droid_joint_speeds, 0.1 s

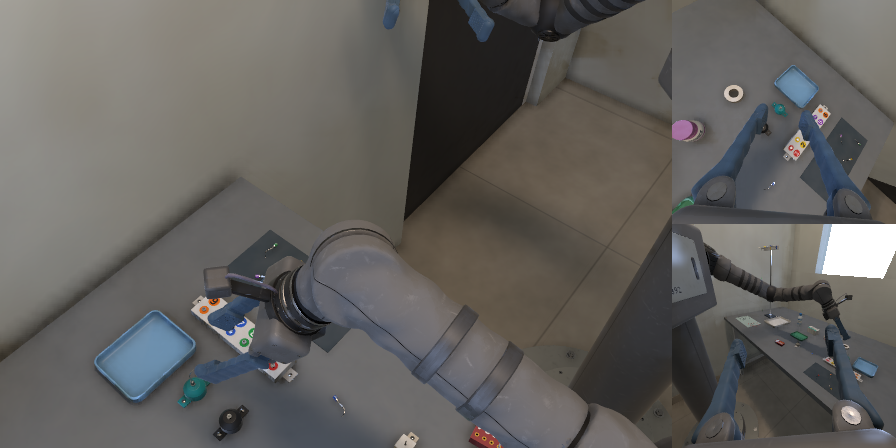R joints 6 38 20 113 -88 110 -103, 394 -250 317, 4 100 -7, 97 -3 23, 124. L joints 60 27 -57 85 -160 80 11, 734 108 152, 60 -23 -77, -27 -96 7, 50. Camera 653 503 831, -10 -63 -77, -99 16 -1

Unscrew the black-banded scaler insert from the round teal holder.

[0.00, 0.00, 0.00, 0.00, 0.00, 0.00, 0.00, 0.00, 0.46, -0.50, -0.75, -1.19, 0.57, -0.34, 0.12, 0.59]
